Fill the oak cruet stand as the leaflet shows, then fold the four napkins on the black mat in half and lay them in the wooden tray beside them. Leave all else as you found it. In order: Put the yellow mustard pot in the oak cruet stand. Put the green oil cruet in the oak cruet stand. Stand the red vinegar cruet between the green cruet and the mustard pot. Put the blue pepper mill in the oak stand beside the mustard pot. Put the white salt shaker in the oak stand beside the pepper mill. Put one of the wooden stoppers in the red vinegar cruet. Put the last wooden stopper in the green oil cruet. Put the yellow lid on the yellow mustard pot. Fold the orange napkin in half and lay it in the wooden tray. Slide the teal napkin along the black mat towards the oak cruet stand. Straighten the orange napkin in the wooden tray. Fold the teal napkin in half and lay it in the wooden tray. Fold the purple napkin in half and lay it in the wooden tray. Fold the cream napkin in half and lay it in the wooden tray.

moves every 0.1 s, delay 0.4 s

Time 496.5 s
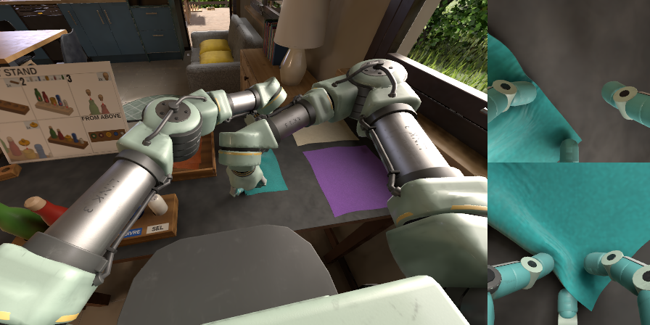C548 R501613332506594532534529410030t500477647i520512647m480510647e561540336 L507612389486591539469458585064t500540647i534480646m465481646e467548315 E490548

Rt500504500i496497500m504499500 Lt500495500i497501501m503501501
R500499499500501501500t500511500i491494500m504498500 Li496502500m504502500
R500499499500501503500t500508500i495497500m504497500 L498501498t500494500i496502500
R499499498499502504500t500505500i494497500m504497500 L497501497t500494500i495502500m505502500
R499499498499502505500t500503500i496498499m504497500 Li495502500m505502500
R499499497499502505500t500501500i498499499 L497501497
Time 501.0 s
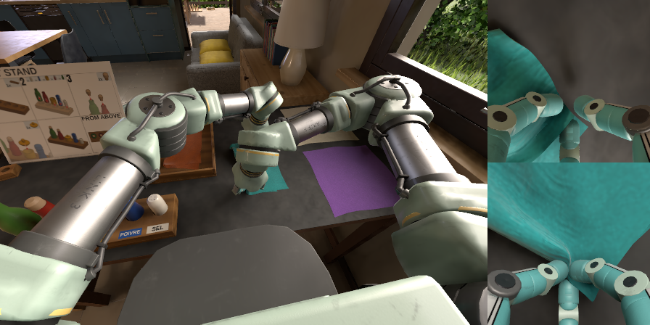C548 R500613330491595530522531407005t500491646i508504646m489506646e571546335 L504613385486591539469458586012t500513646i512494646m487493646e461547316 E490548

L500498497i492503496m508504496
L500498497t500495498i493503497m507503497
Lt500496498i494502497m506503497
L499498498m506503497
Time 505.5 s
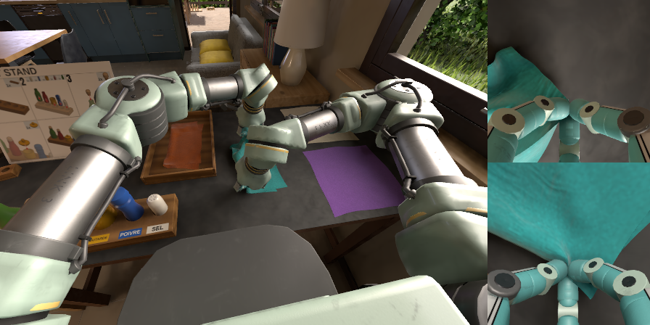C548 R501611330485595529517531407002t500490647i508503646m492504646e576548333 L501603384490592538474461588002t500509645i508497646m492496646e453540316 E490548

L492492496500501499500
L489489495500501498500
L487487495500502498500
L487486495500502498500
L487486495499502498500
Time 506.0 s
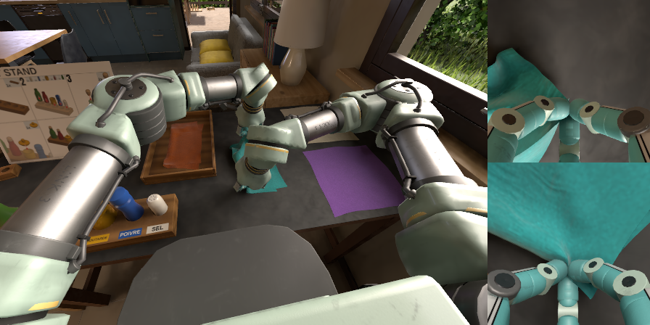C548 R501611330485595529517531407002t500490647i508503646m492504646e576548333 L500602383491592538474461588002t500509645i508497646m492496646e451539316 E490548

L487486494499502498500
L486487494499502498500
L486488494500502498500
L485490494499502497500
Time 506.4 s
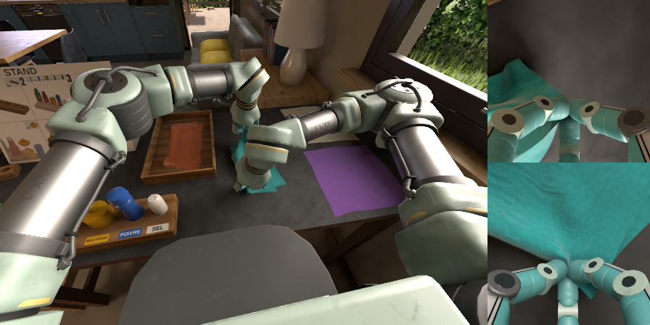C548 R501611330485595529517531407002t500490647i508503646m492504646e576548333 L497598382494592538475462589002t500509645i508497646m492496646e445537316 E490548

L484491494
L483493494499502498500
L483494493499502498500
L483494493
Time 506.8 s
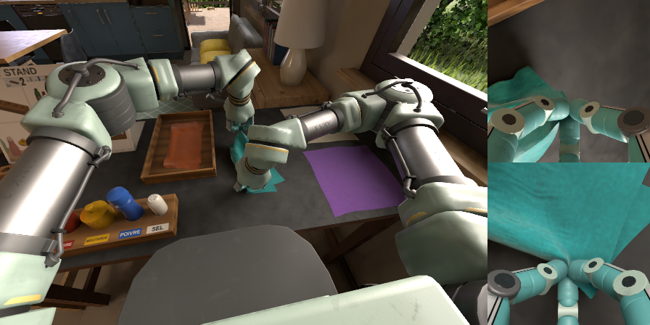C548 R501611330485595529517531407002t500490647i508503646m492504646e576548333 L492595380497593537476463590002t500509645i508497646m492496646e439534315 E490548

L483494493499501498500
L483495493499501498500
L483496494498501498500
L483498495498502499500
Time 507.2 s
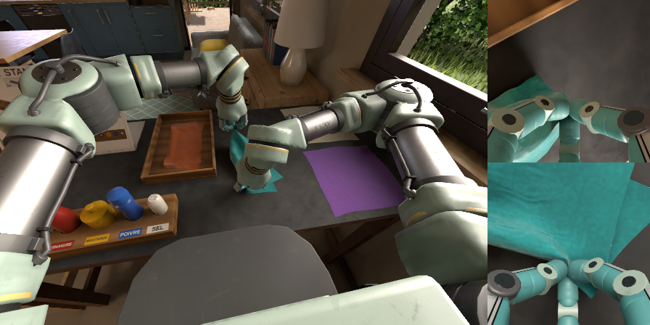C548 R501611330485595529517531407002t500490647i508503646m492504646e576548333 L487593379499593536477464591002t500509645i508497646m492496646e432533315 E490548

L484499495
L485501495499502500500
L486502495499502500500
L485502496
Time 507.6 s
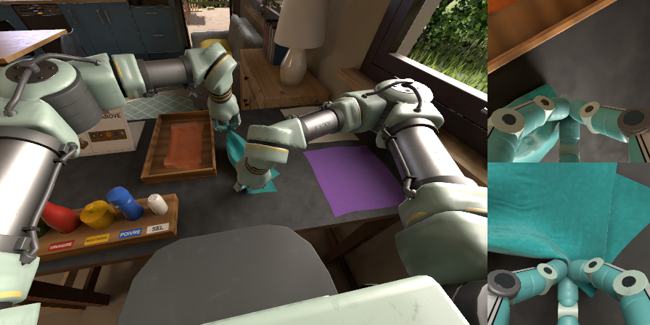C548 R501611330485595529517531407002t500490647i508503646m492504646e576548333 L482592377502594535477467591002t500509645i508497646m492496646e426533313 E490548

L486503496498502500500
L486503496
L487504496
L490505497499501500500
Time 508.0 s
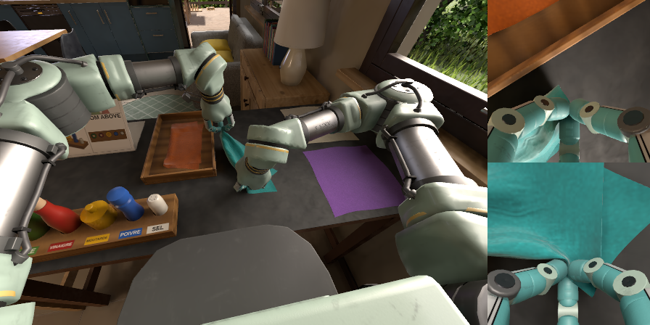C548 R501611330485595529517531407002t500490647i508503646m492504646e576548333 L478593376502594534479467592002t500509645i508497646m492496646e421533312 E490548

L493507498
L495508498
L496509498
L497508498
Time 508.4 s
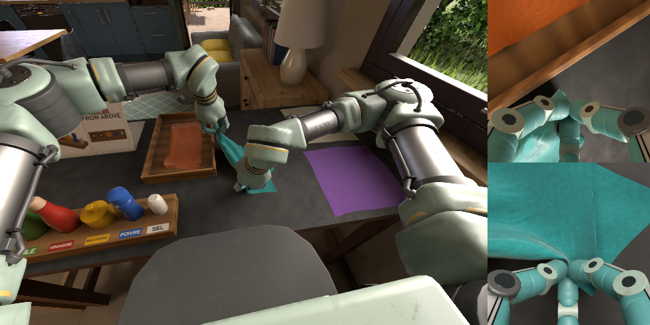C548 R501611330485595529517531407002t500490647i508503646m492504646e576548333 L474594375503595532481469593002t500509645i508497646m492496646e417534311 E490548

L497508498
L497506498
L498505498
hold
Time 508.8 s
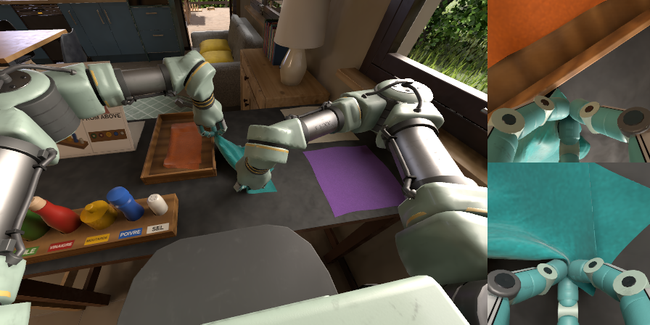C548 R501611330485595529517531407002t500490647i508503646m492504646e576548333 L472598375503595532481470593002t500509645i508497646m492496646e416536311 E490548

L499501499
hold
hold
hold
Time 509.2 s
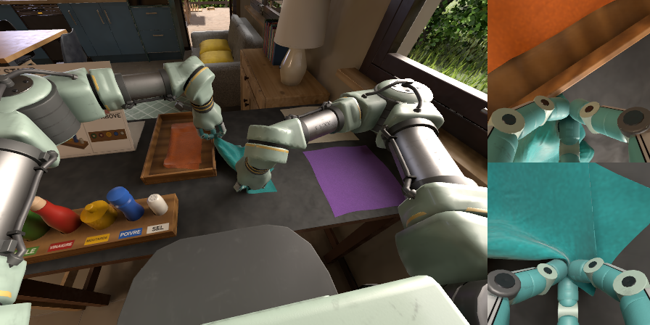C548 R501611330485595529517531407002t500490647i508503646m492504646e576548333 L472600375503595532481470593002t500509645i508497646m492496646e416537311 E490548

L501498499
L504498500501499501500
L508498501
L511499502501499502500
L513499502501498502500
L514499502502498502500
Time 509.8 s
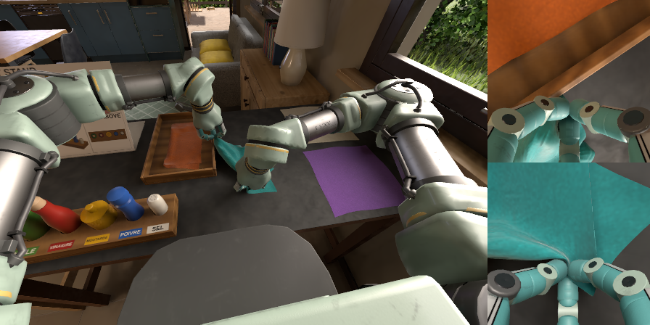C548 R501611330485595529517531407002t500490647i508503646m492504646e576548333 L472600375503595532481469593002t500509645i508497646m492496646e416537311 E490548

L514499502502498502500
L514500502502498502500
L513501503501499502500
L513502503501499503500
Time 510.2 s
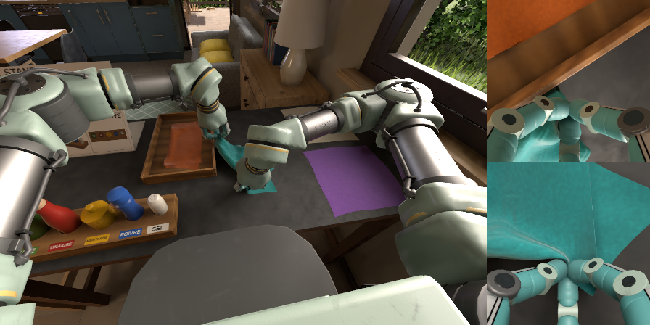C548 R501611330485595529517531407002t500490647i508503646m492504646e576548333 L476600376500594533480468593002t500509645i508497646m492496646e421537313 E490548

L512503503
L513504502501498503500
L512505502
L513505502500498502500
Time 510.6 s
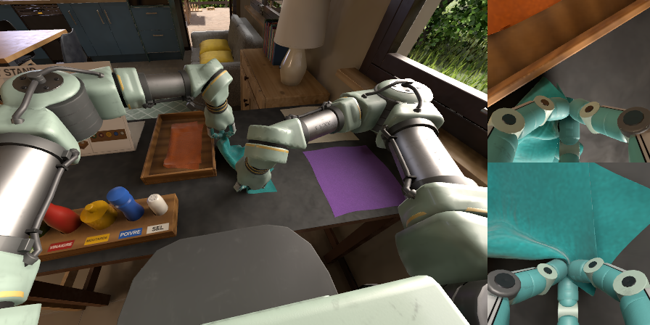C548 R501611330485595529517531407002t500490647i508503646m492504646e576548333 L480601377497594534479466592002t500509645i508497646m492496646e426537314 E490548

L512505502500499502500
L512505502501499503500
L511506502501499503500
L510506502
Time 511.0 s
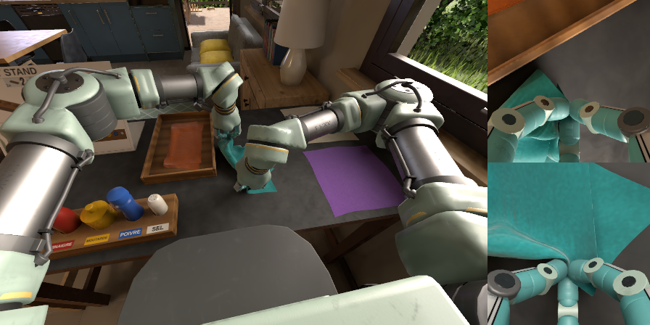C548 R501611330485595529517531407002t500490647i508503646m492504646e576548333 L484603378494594535479465591002t500509645i508497646m492496646e432538315 E490548

L509507502501499502500
L507507502
L507507501501499501500
L506507501501499501500
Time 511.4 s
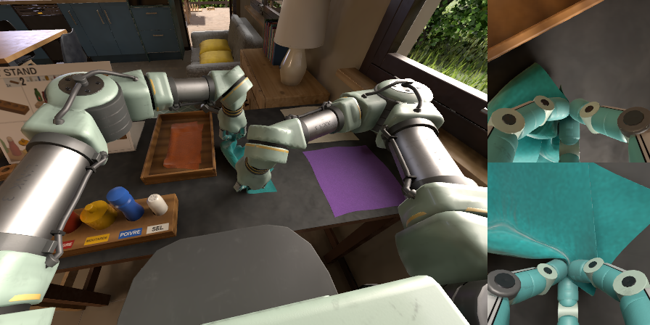C548 R501611330485595529517531407002t500490647i508503646m492504646e576548333 L488605380491593535479464591002t500509645i508497646m492496646e438539316 E490548

L506507501
L506507501501499501500
L505506500
L504504500
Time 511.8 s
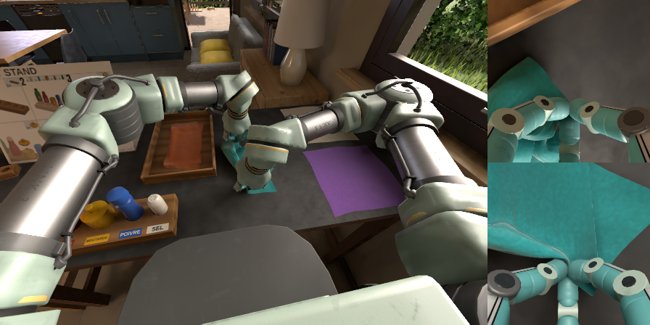C548 R501611330485595529517531407002t500490647i508503646m492504646e576548333 L490607381489593535478463590002t500509645i508497646m492496646e442541317 E490548

L502502499500500501500
hold
hold
hold
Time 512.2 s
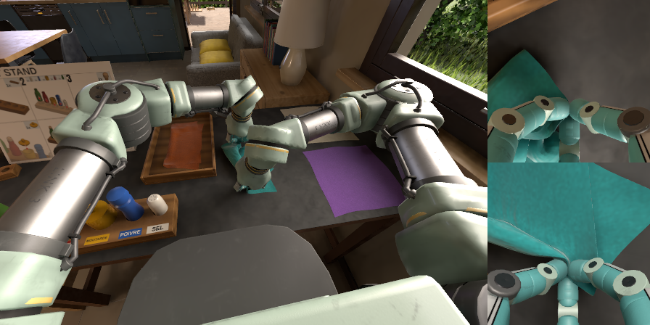C548 R501611330485595529517531407002t500490647i508503646m492504646e576548333 L492610381488593536478462590002t500509645i508497646m492496646e445542317 E490548

L499499498
L499501496500500499500
L500502494
L500503493501500498500
L501503492501500498500
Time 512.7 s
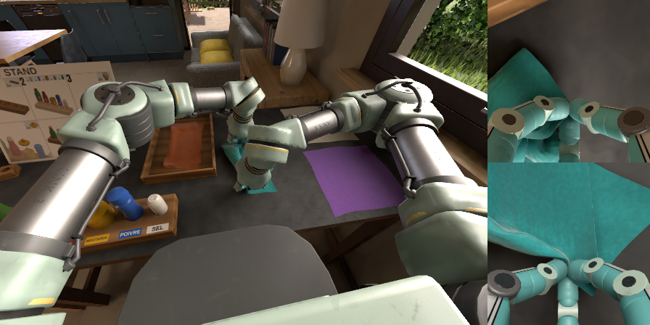C548 R501611330485595529517531407002t500490647i508503646m492504646e576548333 L492610381487593536478462590002t500509645i508497646m492496646e446543317 E490548

L501504492
L501504492500500498500
L500504493
L500503495
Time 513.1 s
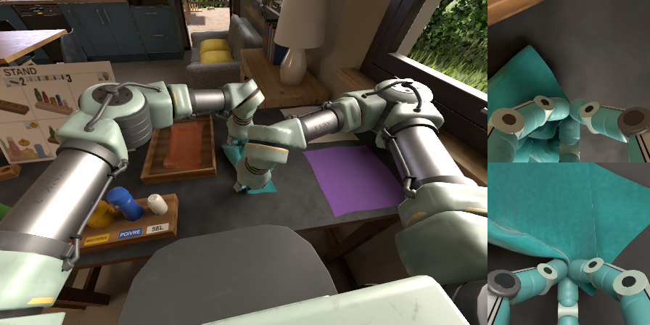C548 R501611330485595529517531407002t500490647i508503646m492504646e576548333 L493612380489593536478462590002t500509645i508497646m492496646e444543317 E490548

L501502496
L503501497
L506501498
L508501499
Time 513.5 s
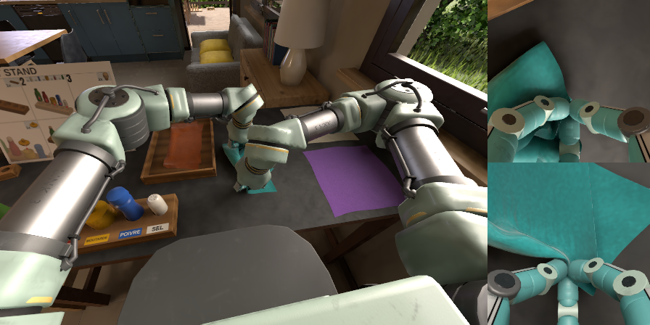C548 R501611330485595529517531407002t500490647i508503646m492504646e576548333 L493613378490593536477462590001t500509645i508497646m492496646e442544317 E490548

L510501500
L510500501
L511500501
L511500501
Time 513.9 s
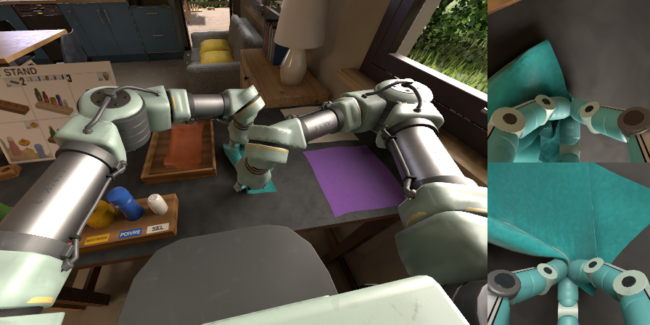C548 R501611330485595529517531407002t500490647i508503646m492504646e576548334 L495614378490593536477462590001t500509645i508498646m492496646e444545317 E490548

L511500501
L512500501
L511500501
L511500501
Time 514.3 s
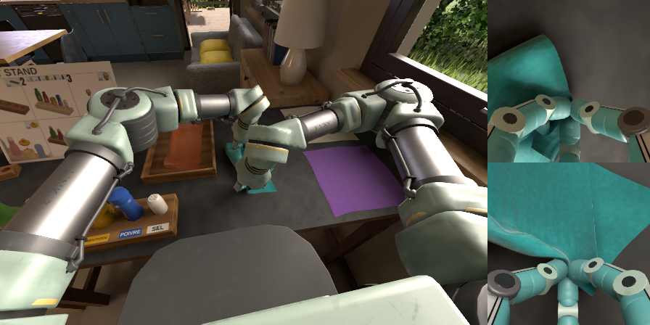C548 R501611330485595529517531407002t500490647i508503646m492504646e576548334 L498614378490593536477462590001t500509645i508499645m492496646e447545317 E490548

L509500500
L506500500
hold
hold
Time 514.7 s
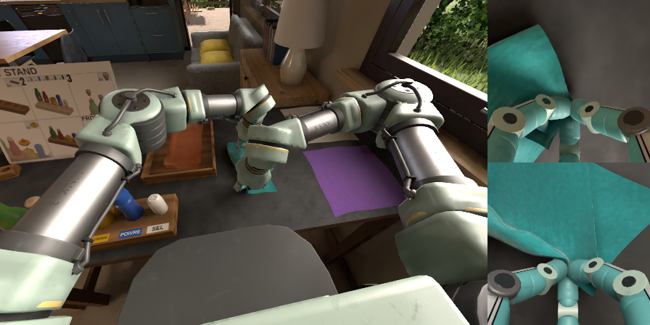C548 R501611330485595529517531407002t500490647i508503646m492504646e576548334 L502614379490593536477462590001t500509645i508499646m492496646e452546317 E490548

hold
hold
L500498499t500511501i510491501m491494501
L499497499t500519501i516486501m484490501
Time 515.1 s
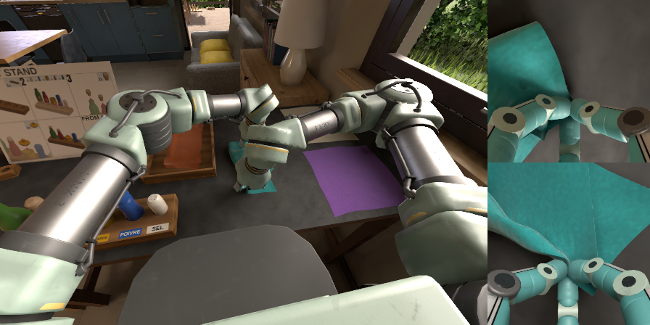C548 R501611330485595529517531407002t500490647i508503646m492504646e576548334 L503614380490593536477462590001t500509645i508499646m492496646e453546317 E490548

L499495500i518484501m483489501
L498495500t500507500i517486501
L498494500i513490501m492494500
L498494501t500498500
L498493501i506496502m502501500
L499493501i502499502m504503500
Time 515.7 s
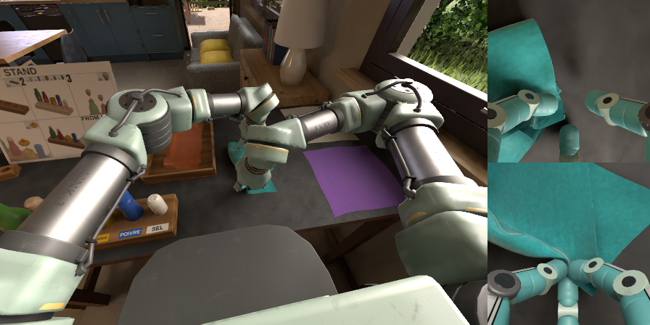C548 R501611330485595529517531407002t500490647i508503646m492504646e576548333 L503613380490593536477462590035t500526646i521487645m477487646e453545317 E490548

L499491501i497502501m505504500
L499490500i493506500
L498487500i492506500
L497485499
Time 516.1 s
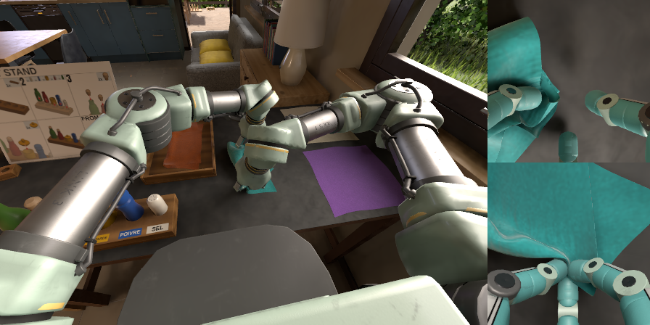C548 R501611330485595529517531407002t500490647i508503646m492504646e576548333 L503611380490593536477463590042t500524646i530481647m476486646e453545317 E490548

L497482499
L496481498
L494483498500500499500
L490487497500499498500
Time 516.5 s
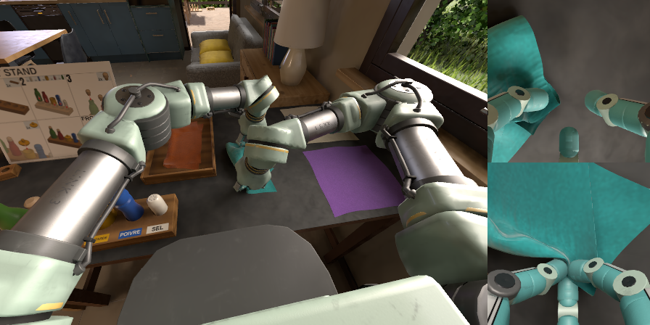C548 R501611330485595529517531407002t500490647i508503646m492504646e576548333 L503608381490593536477463590034t500524646i522487647m479488646e453543316 E490548

L486491497500499497500
L483493497500498496500
L481495497499498495500
L481496497499498495500
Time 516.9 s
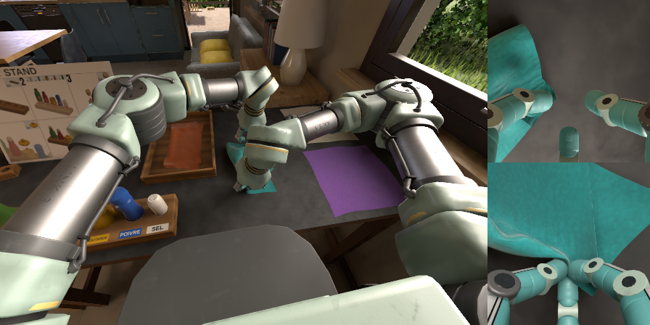C548 R501611330485595529517531407002t500490647i508503646m492504646e576548333 L501603381491593536477463590033t500524646i521487647m479488646e451539316 E490548

L481496497499498495500
L481496497499498495500
L482497497499498496500
L485497497500498497500
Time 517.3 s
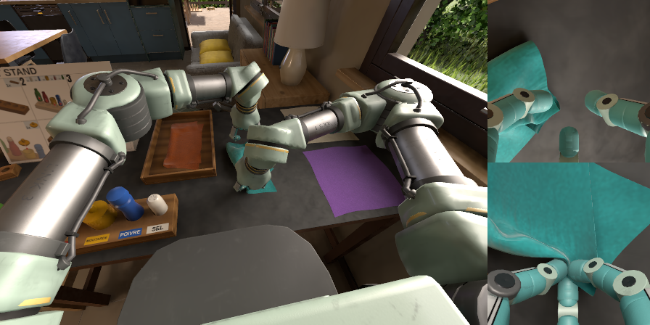C548 R501611330485595529517531407002t500490647i508503646m492504646e576548333 L496602380495593535473464589033t500524646i521487647m479488646e443538316 E490548

L490498498500499498500
hold
hold
hold
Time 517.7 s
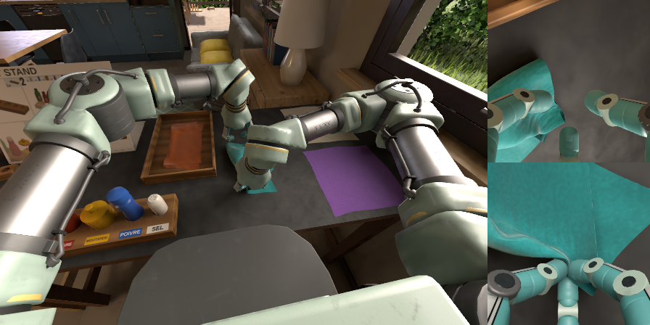C548 R501611330485595529517531407002t500490647i508503646m492504646e576548333 L491601379498594535469467589033t500524646i521487647m479488646e436538316 E490548

L497500498500498499500
L494501497501496499500
L491503497501494498500
L489504496502493498500
L488506496502493498500
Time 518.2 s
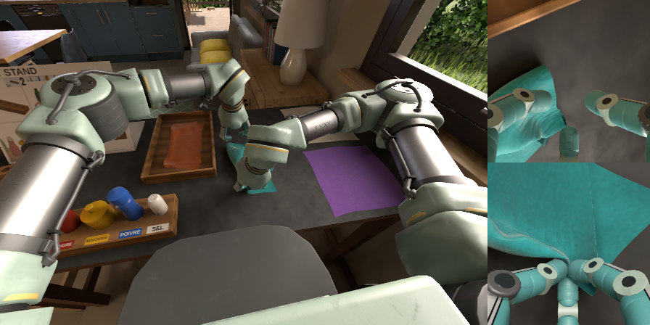C548 R501611330485595529517531407002t500490647i508503646m492504646e576548333 L490601379499594535469467589033t500524646i521487647m479488646e435539316 E490548

L487506496502492498500
L487506496501492498500
L489506496501493498500
L491506497501495499500
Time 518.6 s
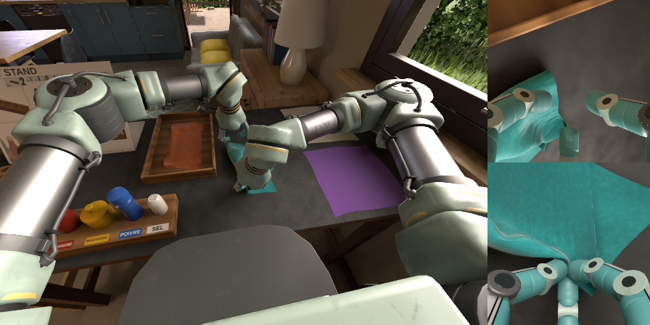C548 R501611330485595529517531407002t500490647i508503646m492504646e576548333 L487602379498593536462466586033t500524646i521487647m479488646e431540315 E490548

L494507497
L497507498
L499507498
L499507499
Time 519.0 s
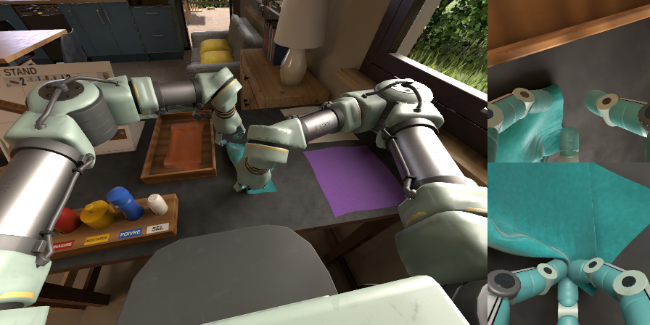C548 R501611330485595529517531407002t500490647i508503646m492504646e576548333 L483605378497593537455466582033t500524646i521487647m479488646e428541315 E490548

L499507499
L499507499
L499507499
L499507499
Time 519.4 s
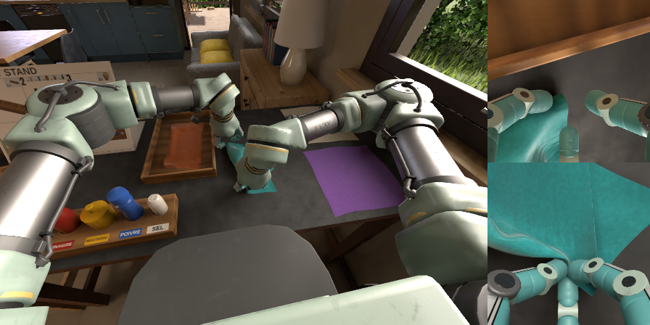C548 R501611330485595529517531407002t500490647i508503646m492504646e576548333 L482607378497593537453466581033t500524646i521487647m479488646e427543315 E490548

L499507499
L501505499
L503503499
L505501499
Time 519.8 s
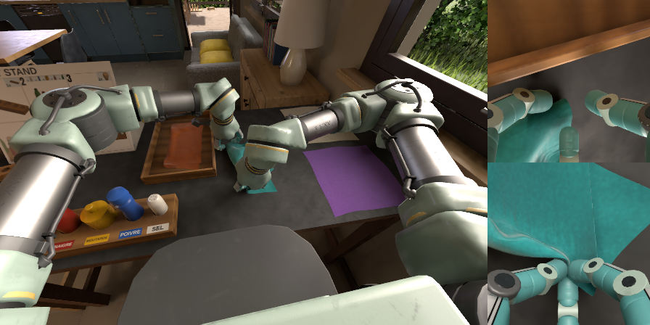C548 R501611330485595529517531407002t500490647i508503646m492504646e576548333 L482610378497593537453466582033t500524646i521487647m479488646e427545315 E490548

L506500500
L506499500
L506499500
L505499500
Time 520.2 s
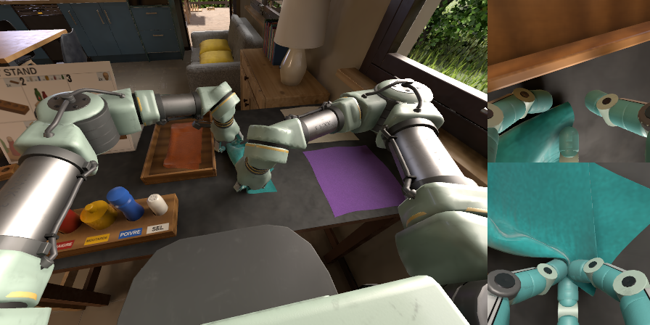C548 R501611330485595529517531407002t500490647i508503646m492504646e576548333 L483612378497593537453466582033t500524646i521487647m479488646e428546315 E490548

L505499500
Li499500499
hold
hold
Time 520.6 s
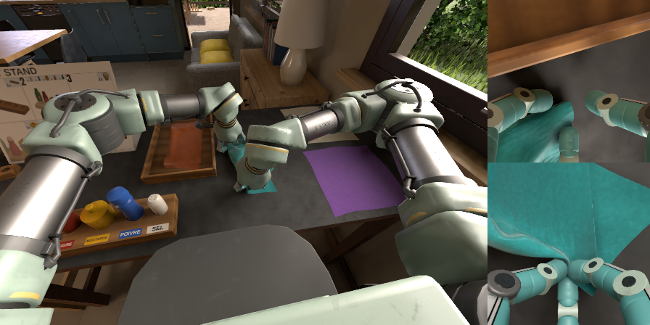C548 R501611330485595529517531407002t500490647i508503646m492504646e576548333 L485612378497593537453466582033t500524646i521488647m479488646e430546316 E490548

hold
hold
L498497500501498498500t500505500i505497500m496497500
L497495500501496496500t500509500i508495500m492495500
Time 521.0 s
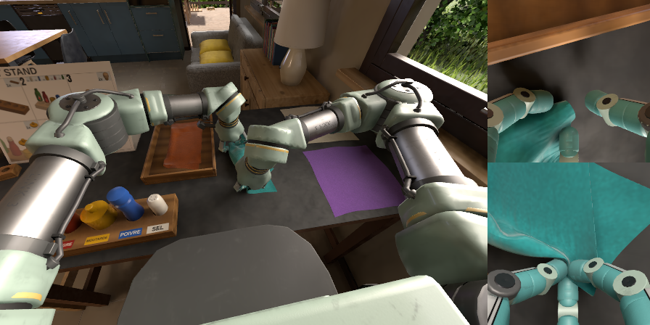C548 R501611330485595529517531407002t500490647i508503646m492504646e576548333 L486612379497593537453466582032t500524646i520488646m479488646e431546316 E490548

L496494501501494493500t500508500
L496492501501493492500
L496492501501493491500
L496493499501494492500
L496495496500496494500
L496497493
